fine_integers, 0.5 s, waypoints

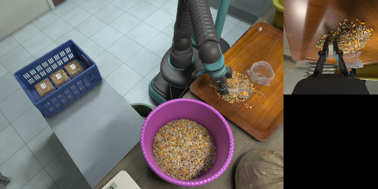R 337 435 808, -22 36 -91, -86 -51 1, 11. Camera 904 594 1613, -33 -43 -84, -69 72 -10
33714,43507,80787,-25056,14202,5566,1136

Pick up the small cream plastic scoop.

34096,43565,82990,-25392,13601,4595,0
